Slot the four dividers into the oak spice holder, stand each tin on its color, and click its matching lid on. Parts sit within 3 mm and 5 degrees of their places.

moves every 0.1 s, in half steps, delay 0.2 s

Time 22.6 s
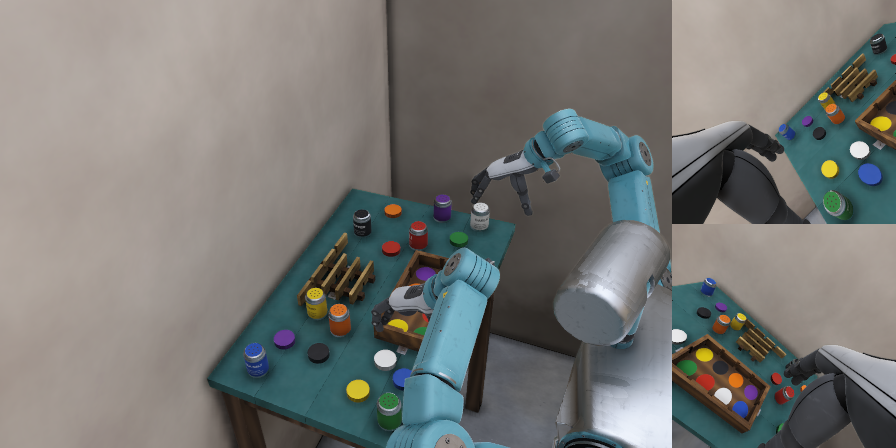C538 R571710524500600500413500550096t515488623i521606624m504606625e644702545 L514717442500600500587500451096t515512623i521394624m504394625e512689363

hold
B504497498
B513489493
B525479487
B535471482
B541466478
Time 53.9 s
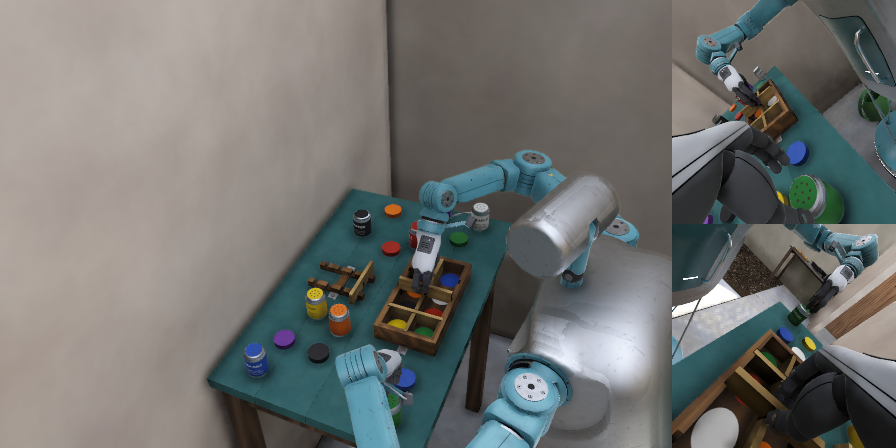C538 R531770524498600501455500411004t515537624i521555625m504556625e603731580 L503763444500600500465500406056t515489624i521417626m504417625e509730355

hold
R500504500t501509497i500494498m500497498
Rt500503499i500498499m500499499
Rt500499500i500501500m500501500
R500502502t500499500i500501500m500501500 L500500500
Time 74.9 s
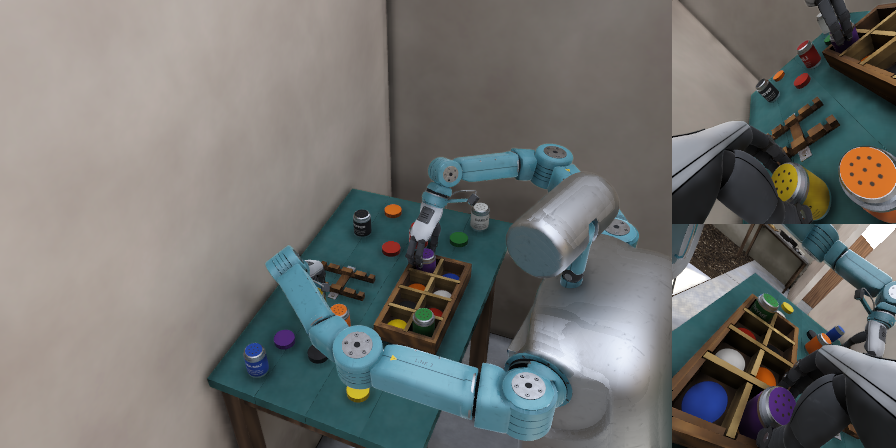C538 R534770551501600500434500425045t515516625i522577625m504575625e617730584 L463772524500600500474501403046t515484625i522423626m504424626e490731440

R500476502t500498500i500503500m500503500 Lt500492499i500505499m500501499
R506450509t500497500m500503500 Lt500486498i500508499m500502499
R519426520t500498500 Lt501486498i499508499m500503499
R538428538t500497500i500503500m500504500e533470502 L500492500t501486498i499509499m500505499
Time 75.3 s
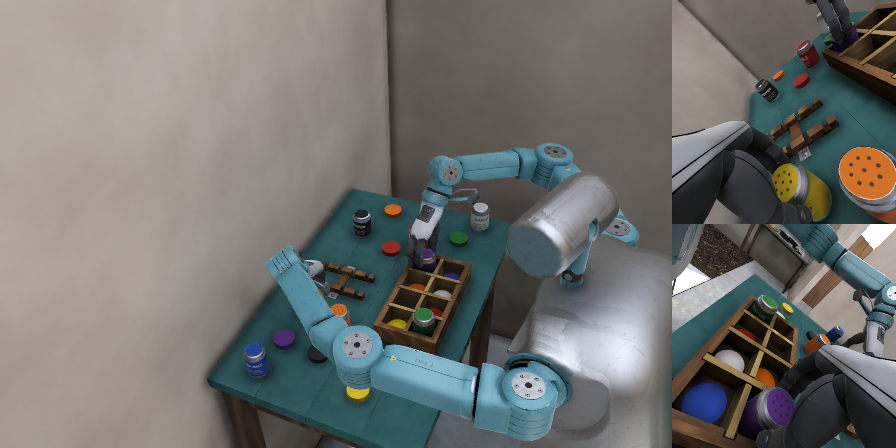C538 R534766551501600500434500425050t515514625i521580625m504578625e617728584 L463773524500600500474500403044t515484624i522424625m504425625e490731440

R559452562i500502500e552480503 L500478500
R571480577 L504454501
R578502582t501500500 L510428500e503456497
R578516582500500500500 L523414492
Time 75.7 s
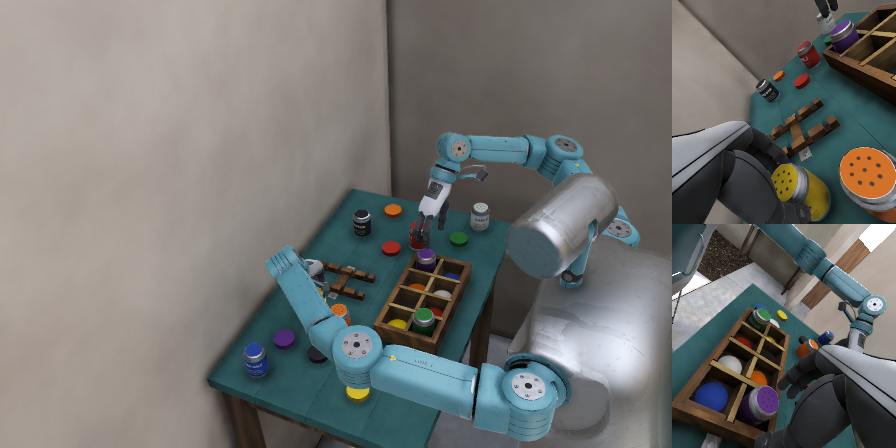C538 R541755559501600500434500425055t514511625i521582625m504582625e623724584 L463771524500600500474500403043t515483624i521424625m503425625e490730440

R578518584 L541412484
R578520584 L562434474
R578520582502500500500 L581464468
R576520580 L592492465e484486434
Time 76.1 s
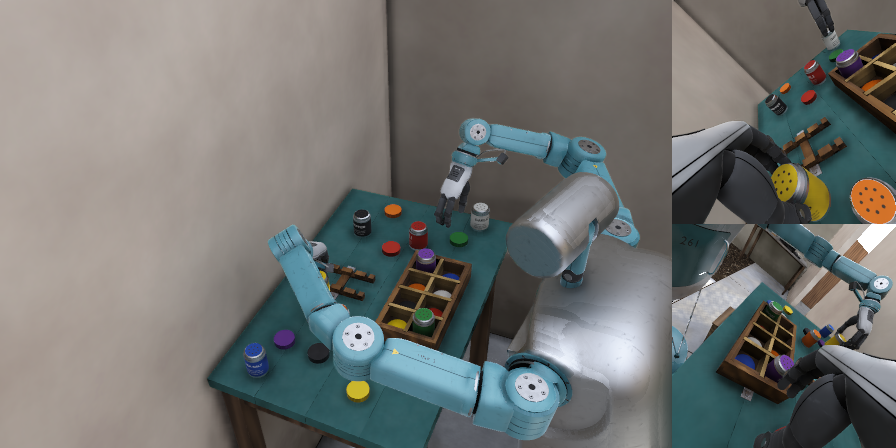C538 R559757578500600499434500425056t515511625i521582625m504583625e640728584 L470753522500600500474500403043t515483624i521424625m503426625e488720434

R570520575 L598510463
R559520562 L598518461
R539520542 L596522462
R520516524 L592520465
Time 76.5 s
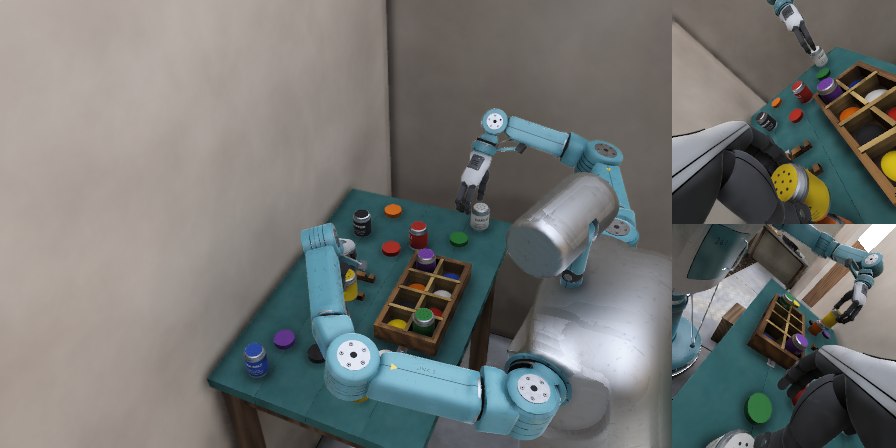C538 R574761595500600500434500425056t515511625i521582625m504583625e648730583 L489752515500600501475500403043t515483624i521424625m503426625e486719421

L587520468e500492473
R502502501 L570520474
L547518482
L524514490
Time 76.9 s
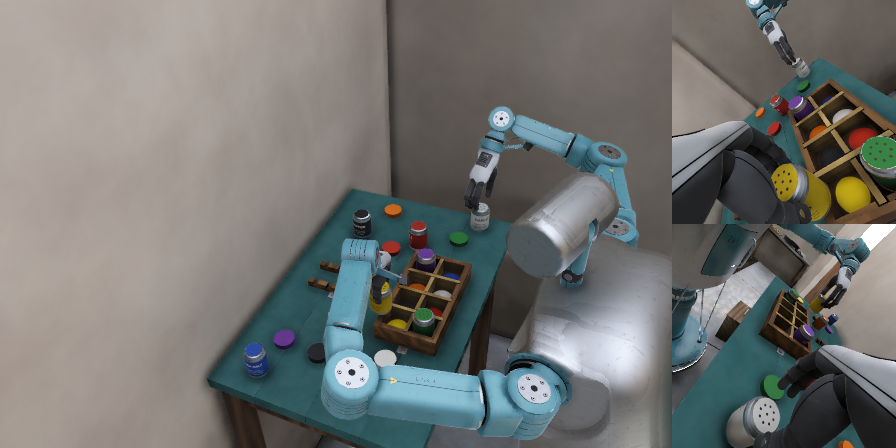C538 R578764599500600500434500425056t515511625i521582625m504583625e649730582 L507757508500600501475500403043t515483624i521424625m503426625e485718415

hold
L502500500
hold
hold
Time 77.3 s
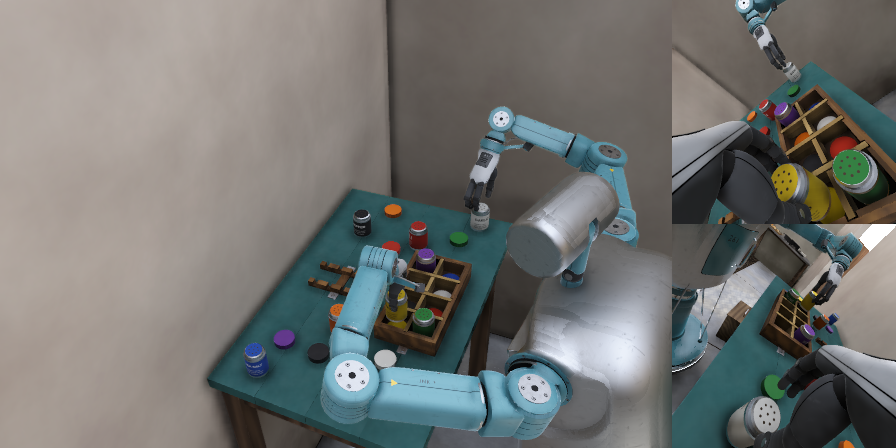C538 R578764599500600500434500425056t515511625i521582625m504583625e649730582 L512759506500600500475501403043t515483624i521424625m503426625e485718414

R498510500 L500510500498500500500
R498520500 L500524500498500499500
R498532500 L500536500
R500536500t500503500i500497500m500497500 L498542500
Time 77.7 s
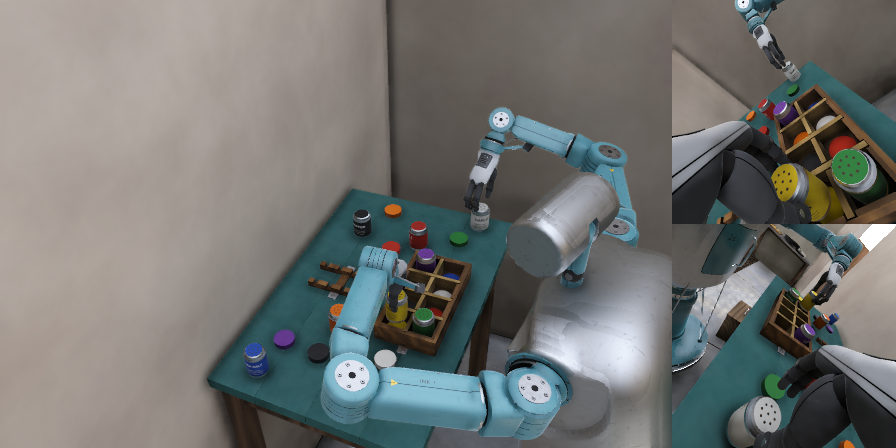C538 R578766599500600500434500425056t515511625i521582625m504583625e649731582 L512761506501600499475500403043t515483624i521424625m503426625e485719414

R500532500t500505500i500495500m500495500 L500536500
R500522500 L500528500t501490499i500507499m501503500
R500512500t500504500i500495500m500495500 L500516500t500497500i500502500m500501500
Rt500504500i500495500m500495500 L500508500t500501500i500499500m500499500
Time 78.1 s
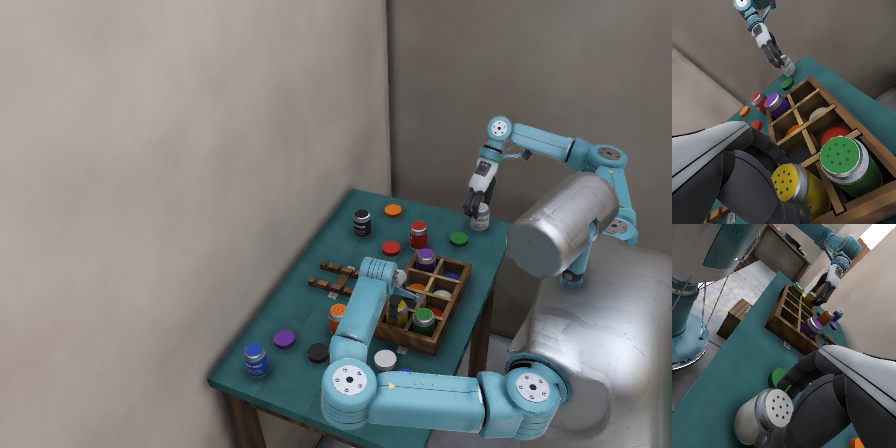C538 R578772599500600500434500425049t515514625i521579625m504579625e650732582 L512768506501600499474500403043t515483624i521424625m503426625e485723414

Rt500499500i499500500m500495500 Lt500501500i500498500
Ri500501500m500495500 L500498500t500501500i500498500m500498500
Rt500505499i500497499m500499499 L498484500500498500500t500502500i500497500m500497500
Rt500512498i500493499m500499499 L490468500500496500500
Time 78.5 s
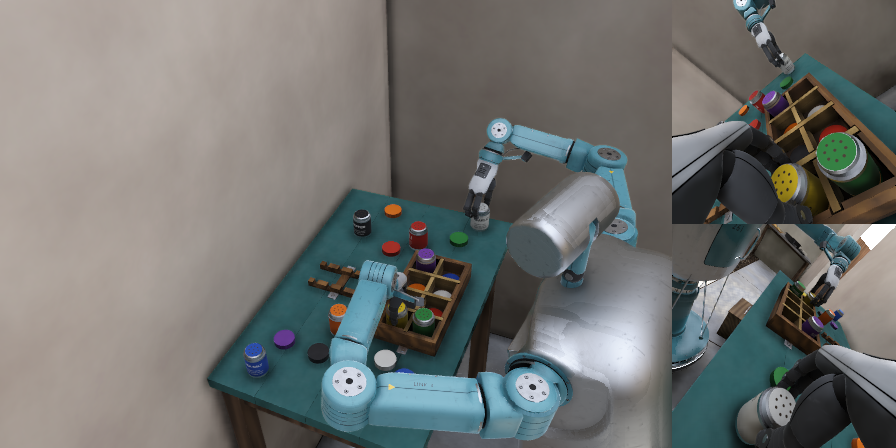C538 R578772599500600500434500425046t515514625i521577626m504574626e650732582 L512770506501600499475500403047t515485625i521422625m504424625e484724414

Rt501516498i500490499m501498499 L462458503500486500500t500504500i500496500m500494500e503476495
R500498498t501514498e504492499 L432456507500476502500t500503500e503474489
R499484496m500495499 L407472509500468502500t500502500e501486489
R495466489i499490498m500495499 L395492510500464500500e500496494
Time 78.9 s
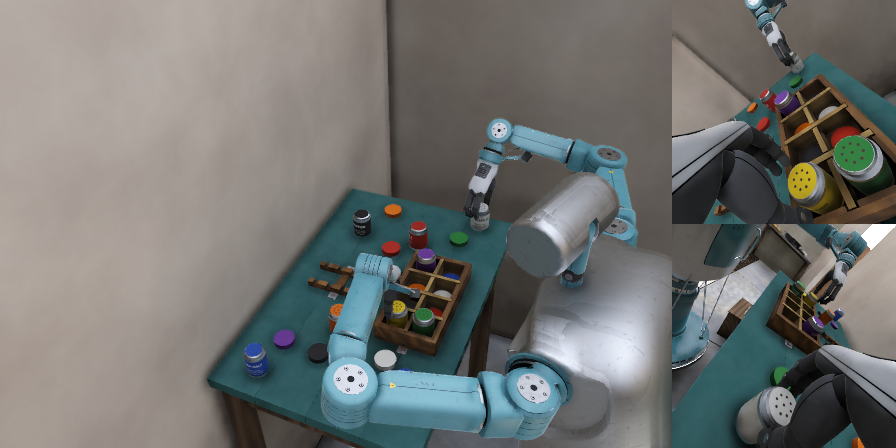C538 R578772599500600500434500425043t515517624i522576625m504575625e650732582 L505762507501600500484500401055t515488625i521418625m503419625e485720413

R482452467 L393508510500462500500
R470444444 L403510510500466502500
R458454422 L430514507500474502500m501500500
R453468409 L456516505500484502500
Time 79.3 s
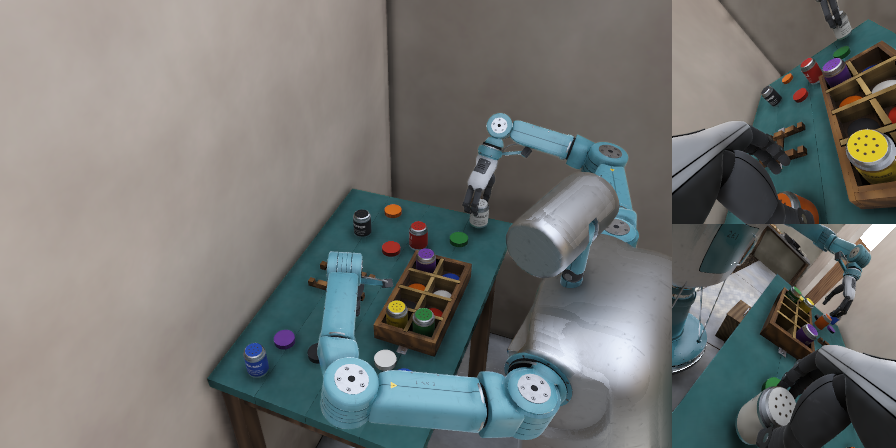C538 R576765594500600500434500425043t515516624i521575625m504574625e650730582 L486762508501600500507500400056t515489625i521418625m503417625e485719412

R449482401 L480512503
R449486401 L494504501
R448488399e465486507
R449488401
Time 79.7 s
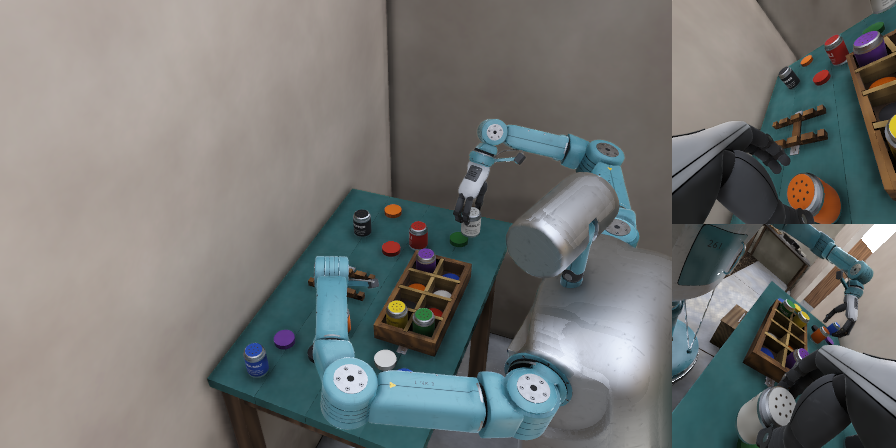C538 R565759573501600501434501425043t515516624i521575625m504574625e645729583 L477764509500600500516500401056t515489625i521418625m504417625e485721413

R449486401
R449488401
R446488400
R449490401e430482501
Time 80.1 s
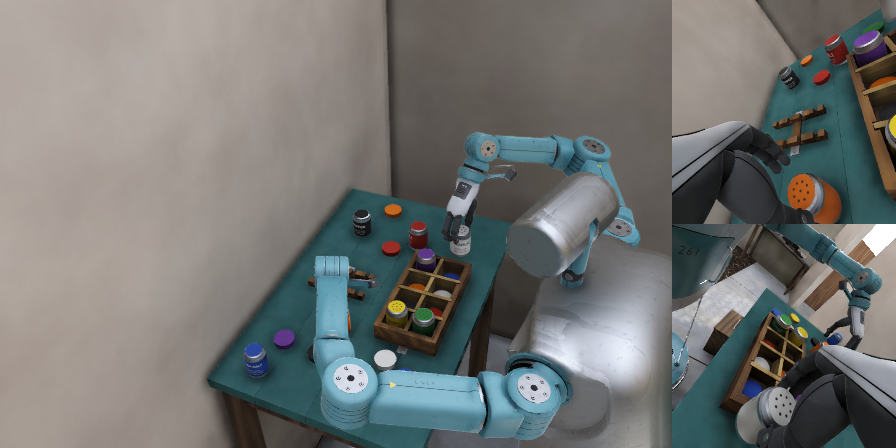C538 R556757555501600501434501425043t515516624i521575625m504574625e638726584 L477764509500600500516500401056t515489625i521418625m504417625e485721413

R452496405e427478495
R457504416e435482494
R469514442
R484520467
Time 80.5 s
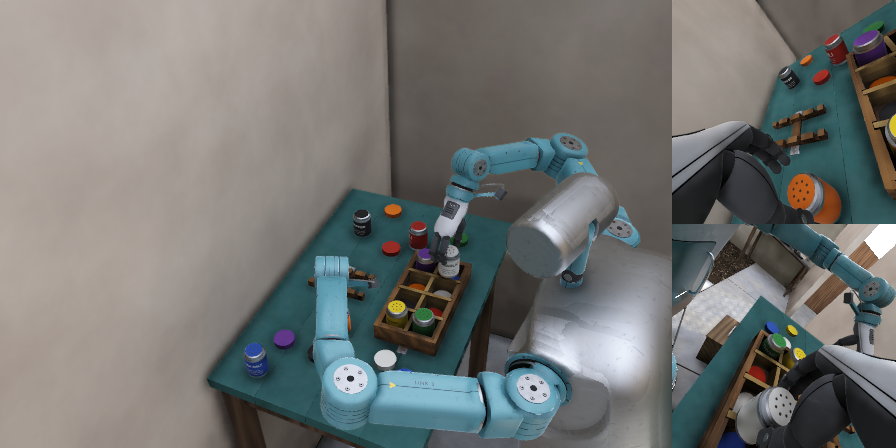C538 R544756533501600501434501425043t515516624i521575625m504574625e620722584 L477764509500600500516500401056t515489625i521418625m504417625e485721413

R493514487
hold
R500500500
hold
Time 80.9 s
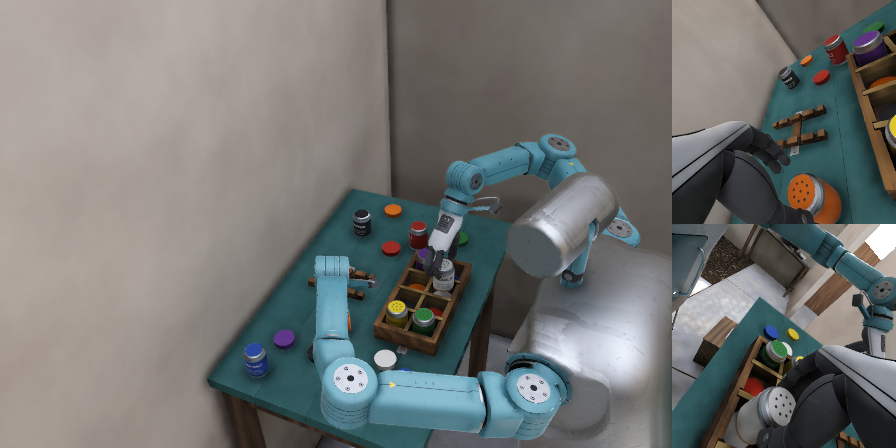C538 R542759528500600500434500425043t515516624i521575625m504574625e617722583 L478764509500600500516500401056t515489625i521418625m504417625e485721413

hold
R499510502 L500510500
R497524505498500500500 L502520500
R497538503 L502530500
R499542502 L500536500t500497500i500503500m500503500
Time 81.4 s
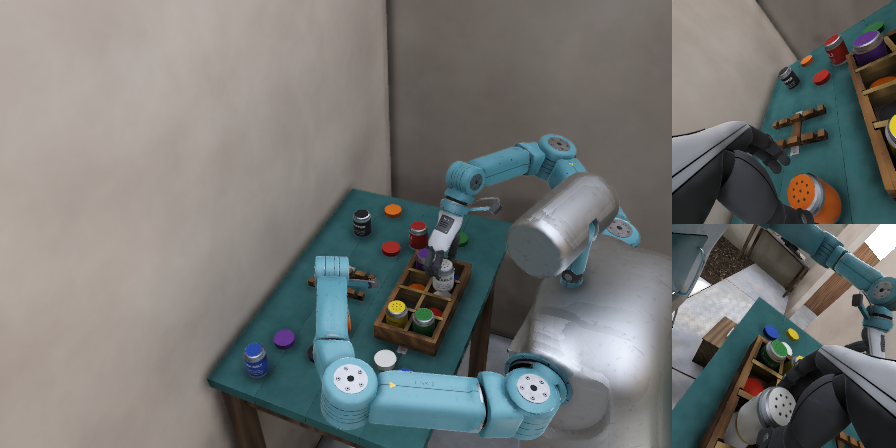C538 R542759528500600500434500425043t515516624i521575625m504574625e617723583 L478764509500600500516500401056t515489625i521418625m504417625e485721413

R500538500 L500532500t500495500i500505500m500505500
R502530500t501510499i500493499m500497499 L500522500i500505500m500505500
R502516500t500504500i500498500m500499500 L500512500t500496500i500505500m500505500
R500506500t500499500i500501500m500501500 Lt500496500i500505500m500505500
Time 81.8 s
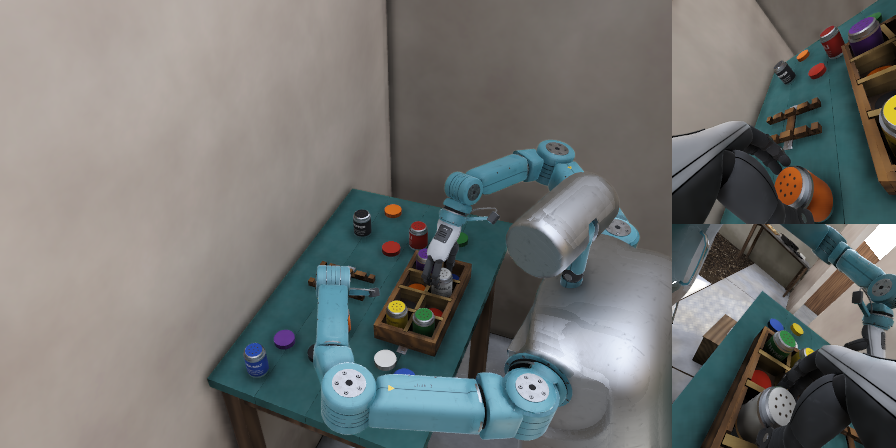C538 R541768529500600499434499425043t515516624i521575625m504574625e617727584 L478771509500600500516500401052t515487625i521420626m504420625e484724413

Rt500499500i500501500 Lt500501500i500501500m500505500
R500500500t500498500i500502500m500502500 Lt500498500i500501500m500501500
R500486500t500498500i500502500m500503500 Lt500492499i500504499m500501499
R499464504t500498500i500502500 Lt501486498i499508499m500502499
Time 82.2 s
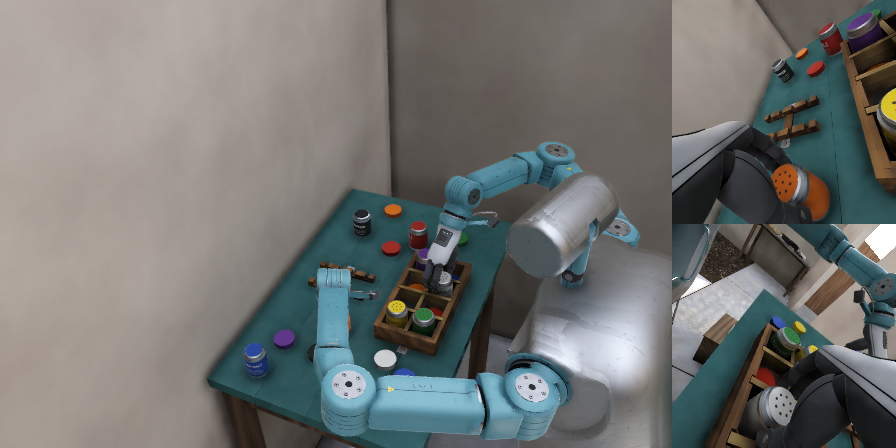C538 R541770529500600499434499425046t515515624i522577625m504575625e617728584 L478773509500600500516500401046t515486625i521424626m504425626e484725413

R495440522500506500500t500499500m500503500e506470499 Lt501486498i499508499m500504499
R495428545500514500500t500499500i500502500m500503500e514464499 L502498500t501486498i499510499m500505499e501490498
R490448575500526500500t500498500i500503500m500504500 L504484501
R485480598500534500500 L510466506500498500500i500510498m500505499
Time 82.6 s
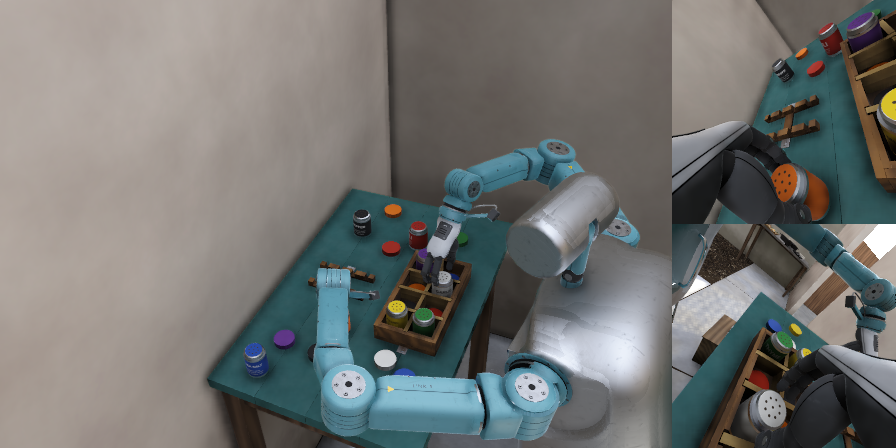C538 R541761532500600499432499427051t515513624i522579625m504579625e619723584 L478773509500600500516500401044t515484624i521424625m504425625e484725413

R484504611502538500500 L531448517500496500500t501486498
R485514615502538500500 L555440530500494500500
R485518615500538500500 L578450540500494500500
R485518613500536500500 L591466550500492500500
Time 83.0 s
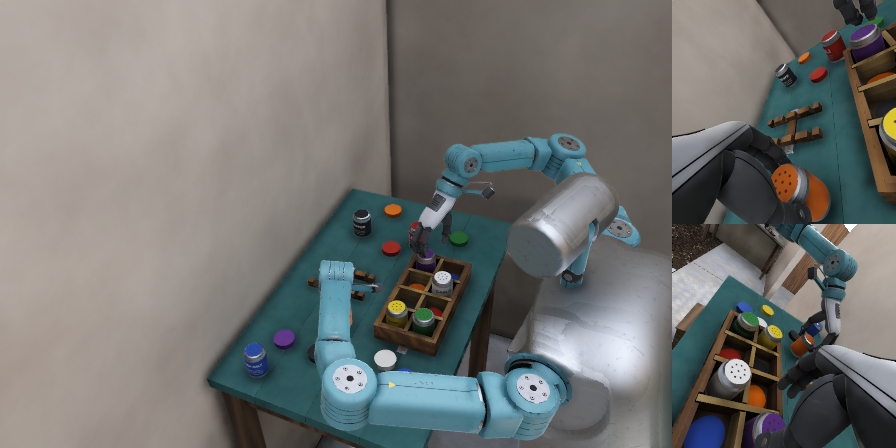C538 R538757549500600499418500443055t515511624i522582625m504582625e624723584 L480767511500600500518500402043t515484624i521425625m504425625e485721414

R483518607502536500500e508500500 L597478552500492500500e518466564
R485518597502532500500 L599482552500492500500e525460568
R491516570502524501500 L599484552500492500500
R494518543502514501500 L597484552500490500500
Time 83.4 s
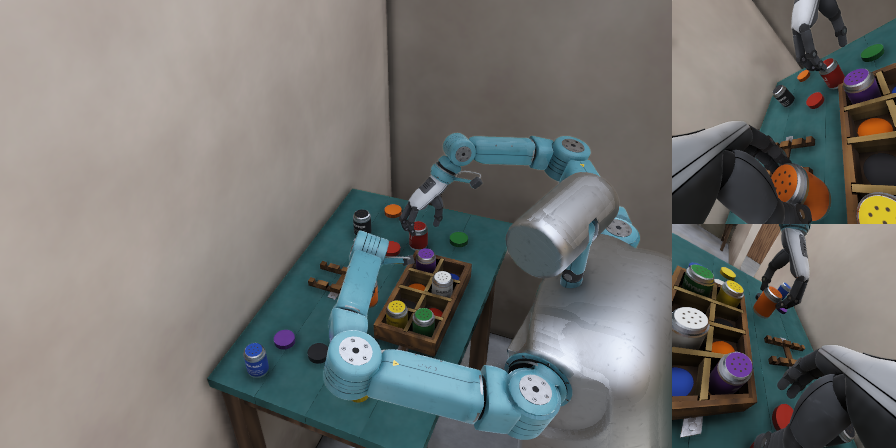C538 R534761575500600499405500469055t515511624i522582625m504582625e626725585 L501758522500600500523500403043t515484624i521425625m504425625e489712429

R497512519502508500500 L593490551502490500500
L585500545502492500500
L559512531
L533518517500498500500
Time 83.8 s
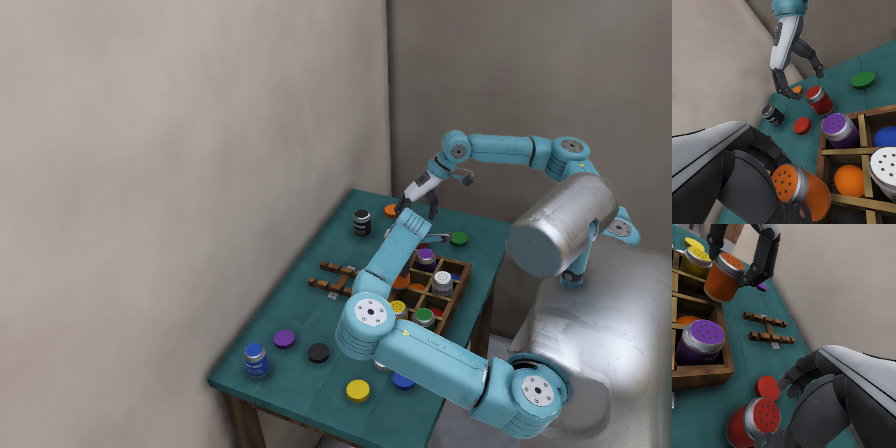C538 R533764583500600500402500478055t515511624i522582625m504582625e626726585 L518756531500600500529500404043t515484624i521425625m504425625e494708441

L512514507
L504506501
hold
hold
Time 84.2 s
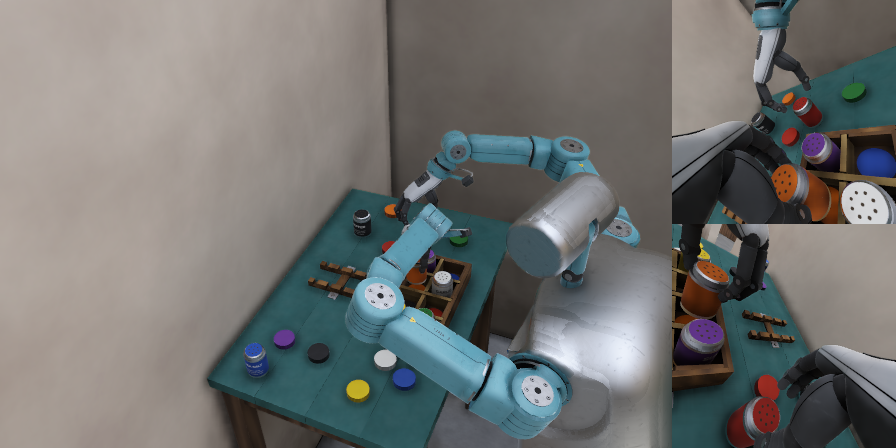C538 R533764583500600500402501479055t515511624i522582625m504582625e626726585 L527759536500600500532500405043t515484624i521425625m504425625e498708449

hold
R500510500 L498510500e502496501
R500520500 L499522502
R500532500 L500536502
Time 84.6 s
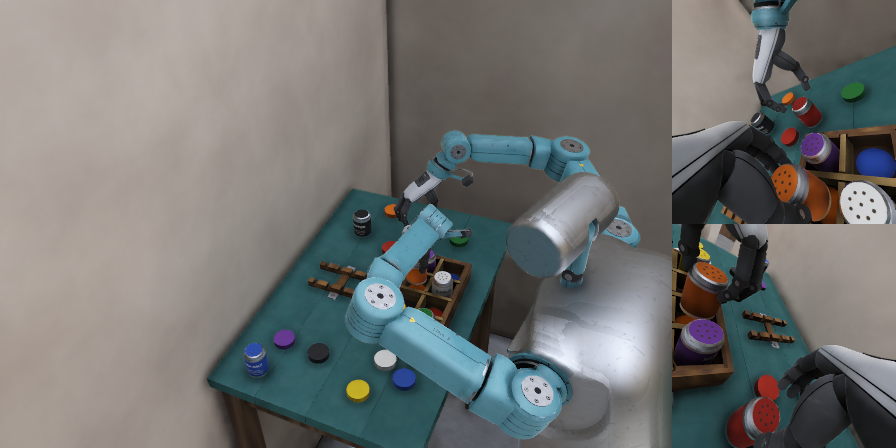C538 R533764583500600500402500478055t515511624i522582625m504582625e626726585 L527759536500600500531500405043t515484624i521425625m504425625e498708448

R500536500t500504500i500497500m500497500 L500542500498500500500
R500532500t500506500i500495500m500495500 L500538500
R500524502 L500528500t500489498i500507499m500503499
Rt500505500i500495500m500495500 L500516500t500496500i500502500m500501500
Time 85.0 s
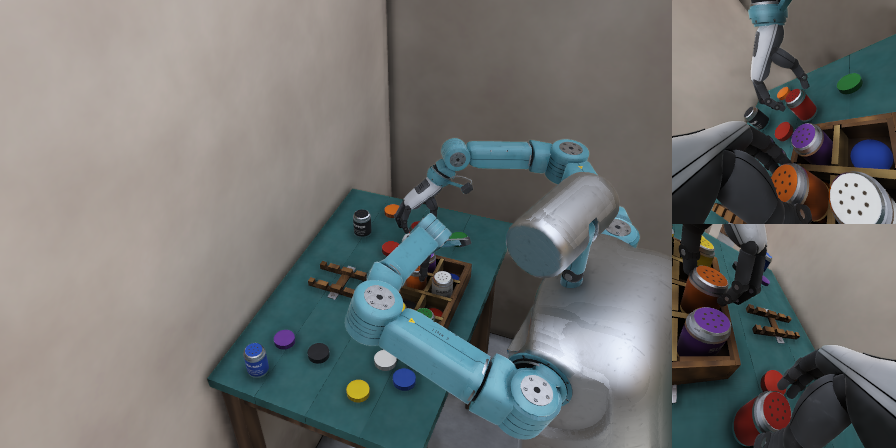C538 R533771583500600500402501478050t515514625i522579625m504580625e627728585 L527767536500600499531499405043t515484624i521425625m504425625e498712450

R500506500t500499500i499500500m500495500 L500506500t500501500i500499500m500499500
Rt500498500m500495500 L500502500t500501500i500499500m500499500
Rt500503500i500498500m501500500 L500500500t500501500i500498500m500498500
Rt501510499i500494500m500500499 L498486499t500502500i500498500m500497500
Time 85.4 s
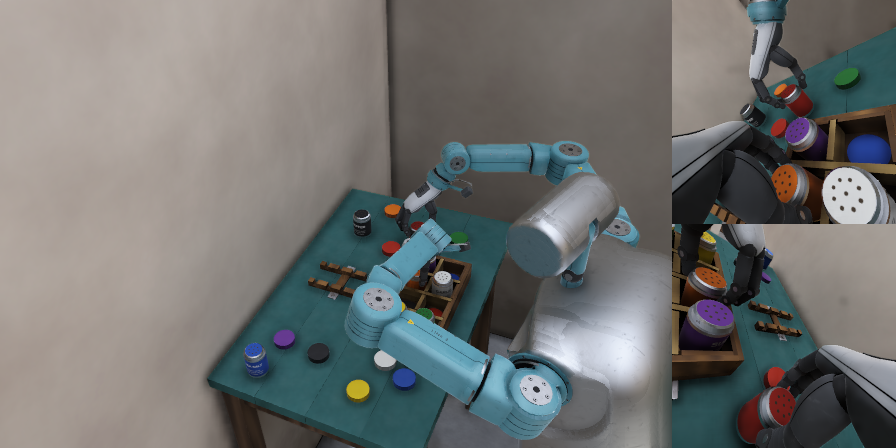C538 R533772583500600500402500478047t515514625i521578625m504575625e627729585 L527770536500600499531500405047t515486624i521424625m504424625e497713450

Rt501515498i500491499m500499499 L490470494t500502500i500497500
Rt501514498m500497499 L467458483i500498500
R500498500t501514497i500490498m500495499 L443456471i500497500m500497500
R500484498t501514498 L421468458500502500500t500502500i500496500m500496500e469492432
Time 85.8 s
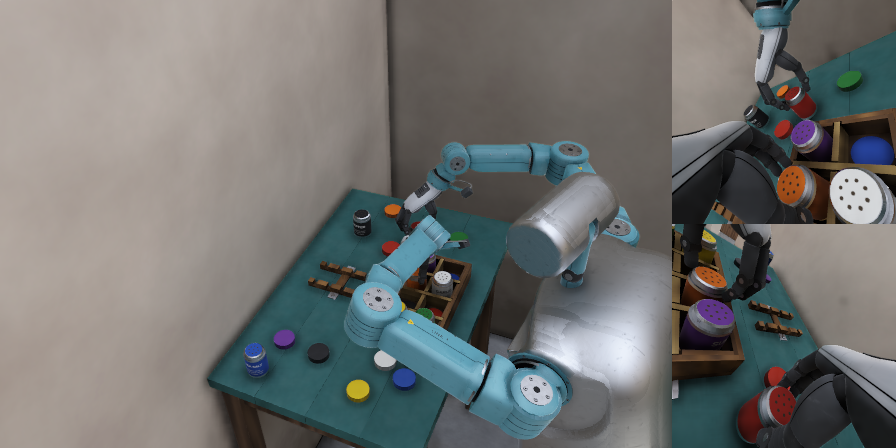C538 R533773583500600500402500478044t515517624i521577626m504576625e627729585 L524765534499600499531500405051t515488624i521421625m504421625e496711447

R500464498 L412484452500504500500e466500422
R500436490 L407496449t500501500e468510421
R499414480 L405500447500502500500e473516426
R500410459 L405502447500504500500
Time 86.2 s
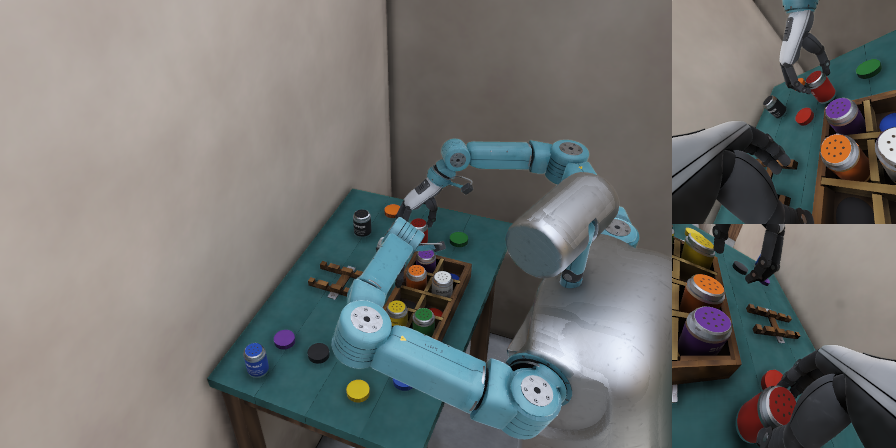C538 R533766582500600500402500479043t515517624i522576625m504575625e627727585 L507760525500600500530500405056t515489624i522418625m504418625e490711432

R501418438 L405502449
R500440416 L405506449
R501460403 L403502450500502500500
R503478394 L405502449500504500500
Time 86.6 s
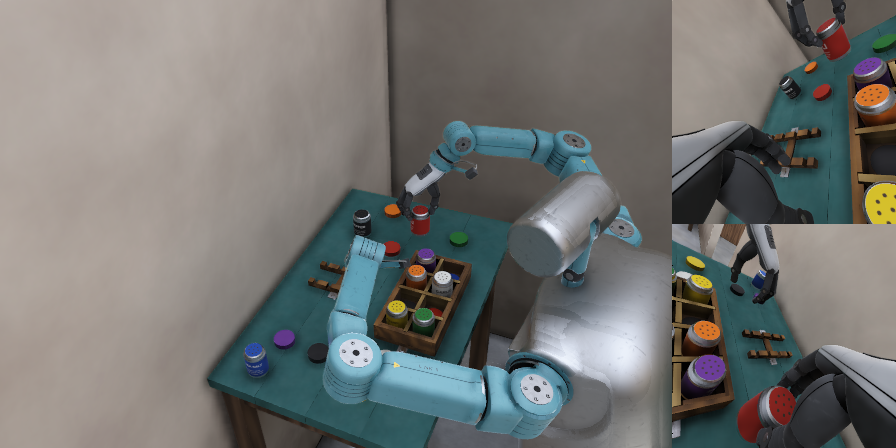C538 R533750570500600500402500479043t515517624i522576625m504575625e625720584 L487761514500600500528500404056t515489624i522417625m504417625e486716418

R502484392e482474494 L405502449500504500500e496514458
R500486391e475470492 L405502449e497512464
R500486391e467470490 L405500449500502500500e498512474
R502486390e460470487 L405502449500504500500
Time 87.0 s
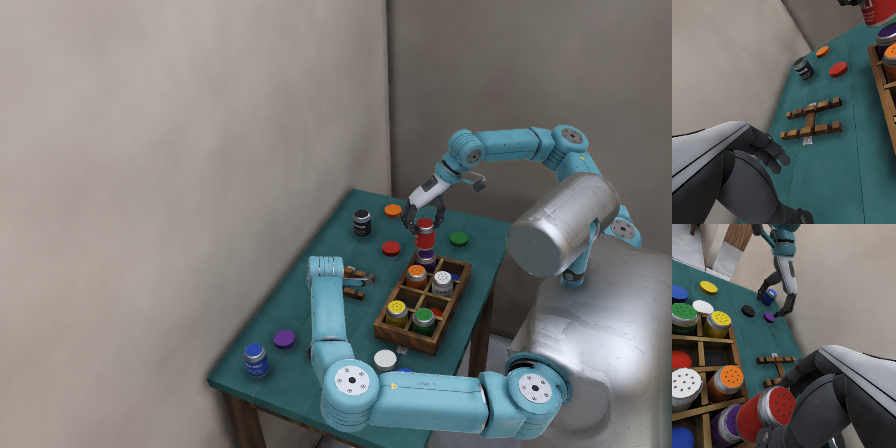C538 R534746548500600501402500479043t515517624i522576625m504575625e621715582 L467761503500600500526500403056t515489624i522417625m504417625e485719409

R502488392e454466482 L405502449
R501504395e450472481 L405504449
R500524401e448478480 L407502449499502502500
R500548424 L412504452499504502500
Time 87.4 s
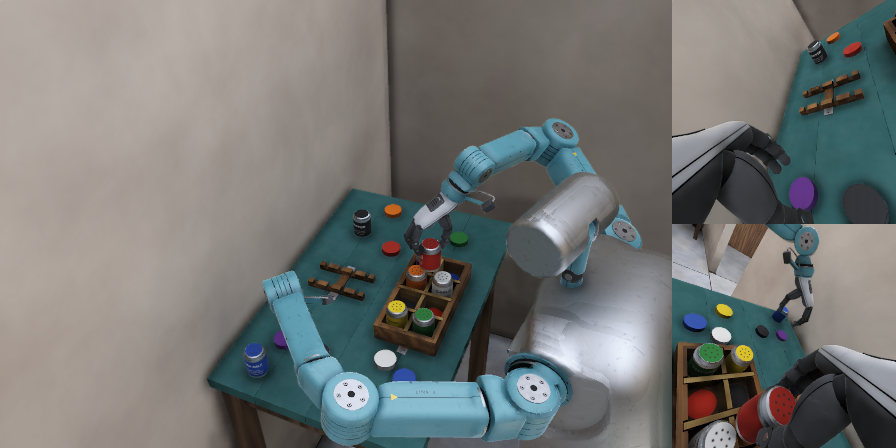C538 R534745525500600501402500479043t515517624i522576625m504575625e612708579 L447762492501600500524500403056t515489624i522417625m504417625e485723406

R502564448 L421506458
R502562475 L443512471500502500500
R500544492 L463512482
R500520498 L484506492
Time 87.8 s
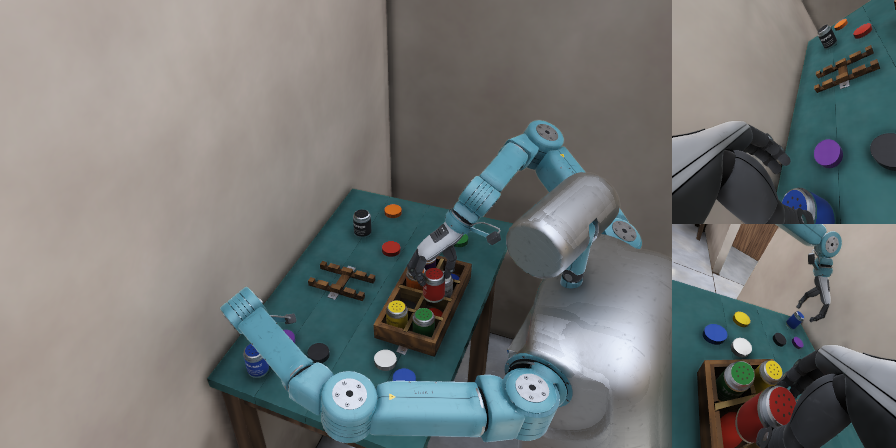C538 R535755514500600501402500479043t515517624i522576625m504575625e604708577 L433763484500600500522500402056t515489624i522417625m504417625e484724409

hold
hold
hold
R499510504 L500510498
R499522504 L500520498
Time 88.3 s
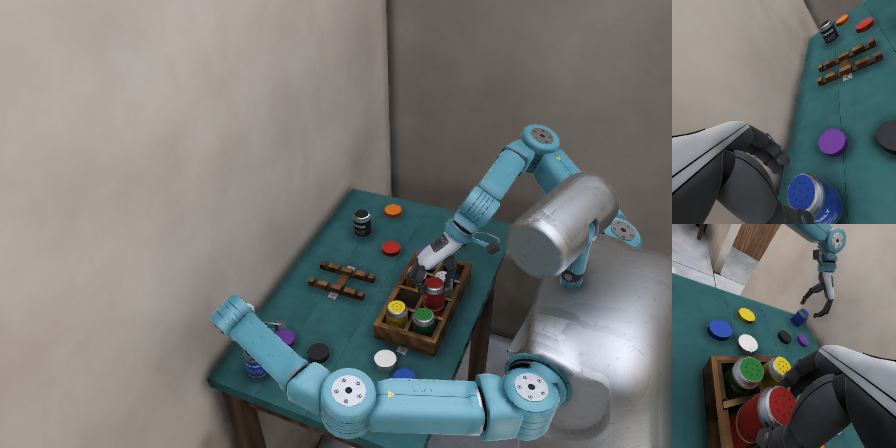C538 R534759513500600500402500479043t515517624i522576625m504575625e603711577 L429764482500600500522500402056t515489624i522417625m504417625e484725411

R499536504 L500532498
R500542502 L500534500t500497500i500503500m500503500
R500538500501500498500 L500532500t500495500i500505500m500505500
R500530500t501511499i499493499m500497500 L500522502t500495500m500505500
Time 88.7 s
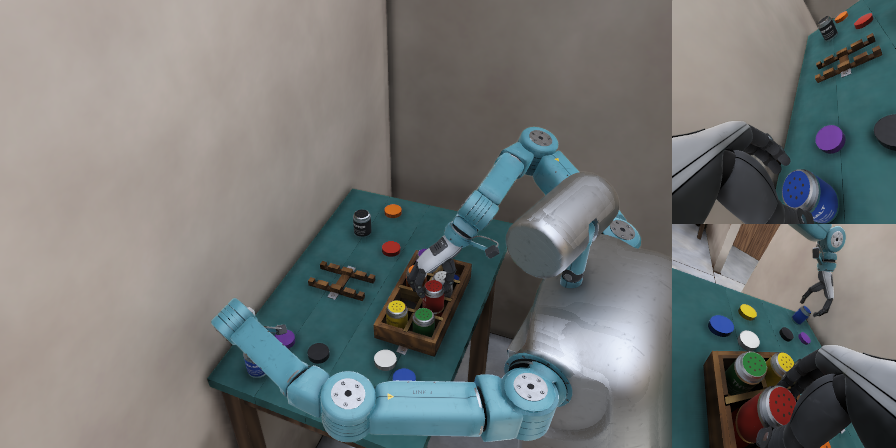C538 R534764514500600500402500479043t515517624i522576625m504575625e602715578 L429769482500600500522500402056t515489624i522417625m504418625e484728410

R500516500500500500500t500504500i500498500m500499500 L500512500t500495500i500505500m500505500
R500508500t500499500i500501500m500501500 Lt500496500i500505500m500505500
R500502500t500499500i500501500m500502500 Lt500501500i500501500m500505500
R500498500t500498500i500502500m500502500 Lt501499500i500501500m500501500
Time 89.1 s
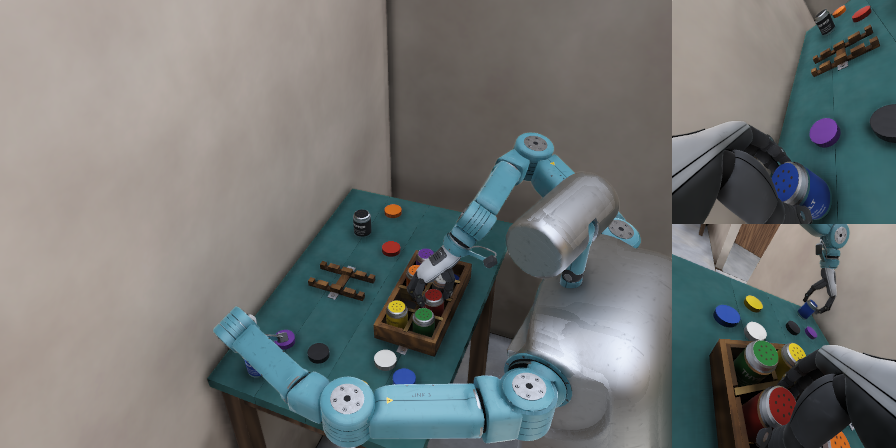C538 R534770514501600501402501478044t515516625i522577626m504575625e602717578 L429773482500600500522500402046t515484625i522423626m504423625e484730410

R499484502t500498500i500503500m500503500e503484497 Lt501493499i499504499m500501499
R496466509t500498500 Lt501487498i499507499m500501499
R487448530500504500500i500501500m500502500 Lt501485498i499508499m500503499
R475440556500510500500t500498500i500502500m500503500 L502498501t500487498i500508499m500504499
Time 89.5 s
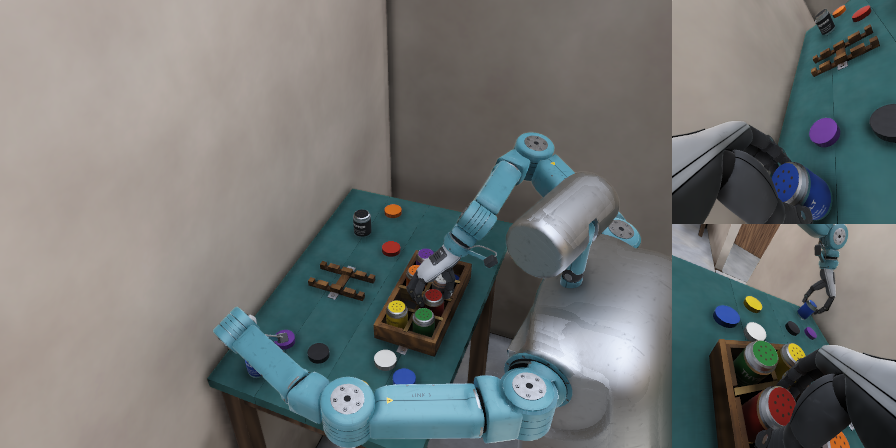C538 R534769514501600501402501478048t515514625i522579626m504577625e602716578 L429773482500600500522500402045t515485625i521424625m504425625e484730410

R462458581500514500500t500498500i500502500m500504500 L505484505t500486498i500510499m500505499
R457482599500518500500 L515468509t500487498
R454500606500518500500e518510508 L540454521e502472483
R454504606500518502500 L568452533e502468477
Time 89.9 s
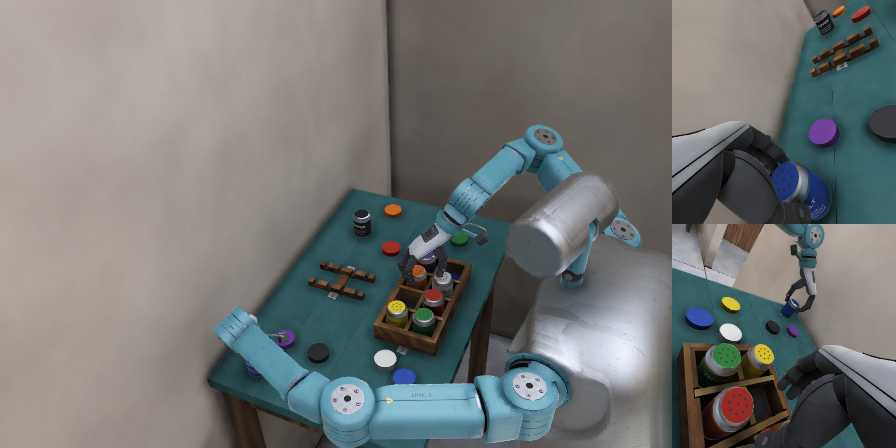C538 R528758527501600500401501486054t515512625i522581625m504581625e607714579 L430771483500600500522500402043t515483624i521424626m504425625e484728410

R454504606500518502500 L589460542e503470479
R454506606500520502500 L598470548
R454508606500520502500 L601476549
R454508606502518501500 L601478551
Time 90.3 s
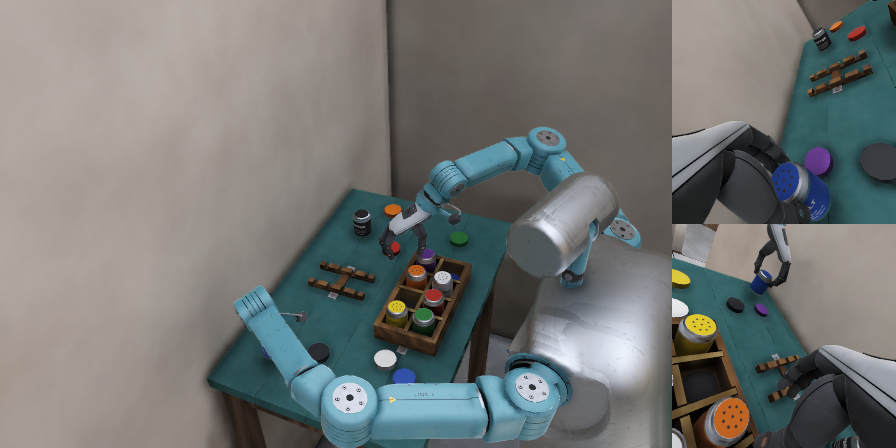C538 R518759549501600500400501499055t515512625i522582625m504582625e608716580 L445762490500600500522500402043t515483624i521424626m504425625e485723405

R452506607502518500500 L603480551
R452506607502518500500 L603480551e503474522
R452506605500520502500 L601478551e505468530
R454506604500520502500 L601478551
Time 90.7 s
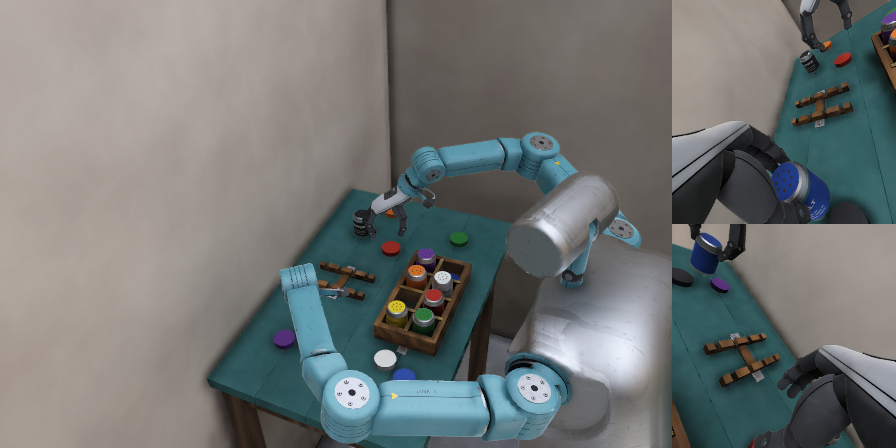C538 R508760571501600500401501512055t515511625i522582625m504582625e602719579 L466758501500600500522500402043t515483624i521424626m504425625e485718408

R455506600502518501500 L601478551
R457510591502516501500 L601480549
R467512568502512501500 L601480549e514470556
R481514542502508501500 L603478551e519466559
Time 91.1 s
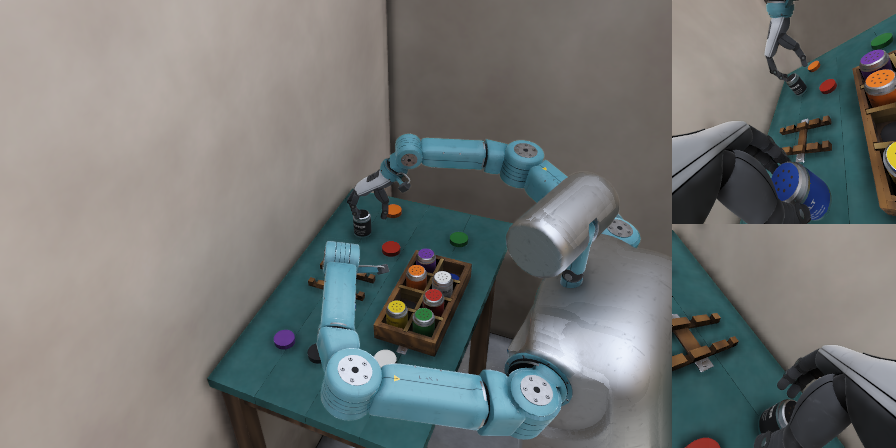C538 R499762593501600499403501525055t515511625i522582625m504582625e590722573 L487754512500600500522500402043t515483624i521424626m504425625e487713417

R490508519 L603478551e525464566
L603478551e529466569
L601480549e534470572
L601480549e541470572
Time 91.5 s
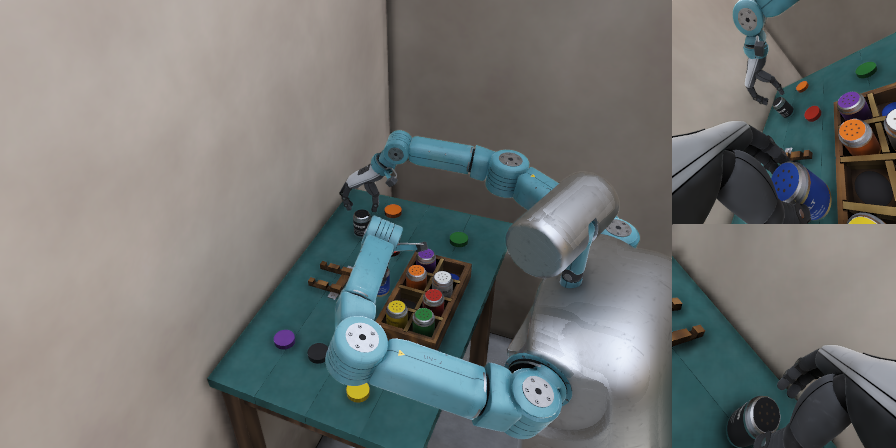C538 R495764601500600500405500530055t515511625i522582625m504582625e586723570 L505750521500600500522500402043t515483624i521424626m504425625e490707427

L601478551e546470571
R500500500 L601480551
L601492549
L596510548
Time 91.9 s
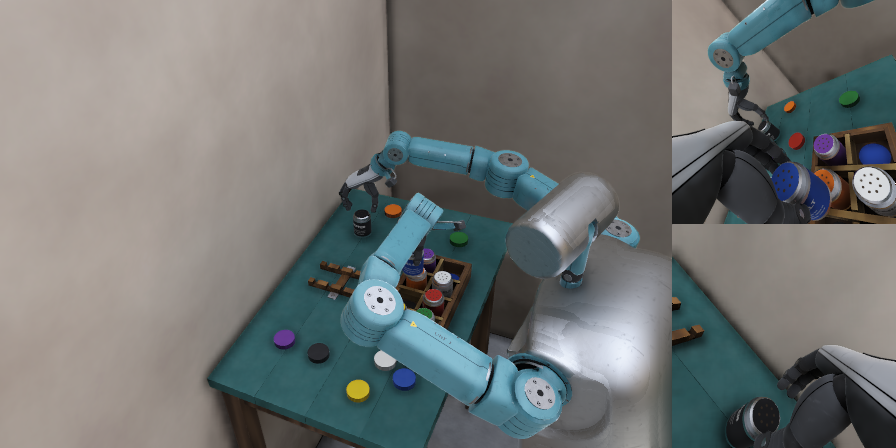C538 R495764601500600500405500530055t515511625i522582625m504582625e586724570 L529746533500600500522500402043t515483624i521424626m504425625e501699446

L578540538
L554564526
L528564514e504540532
L512546505e496538517
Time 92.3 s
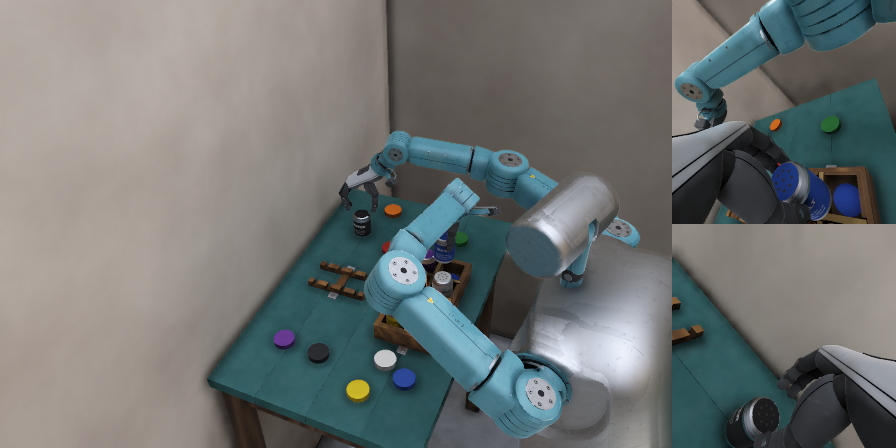C538 R495764601500600500405500530055t515511625i522582625m504582625e586724570 L547751542500600500522500402043t515483624i521424626m504425625e510701459

L502522501
hold
hold
hold
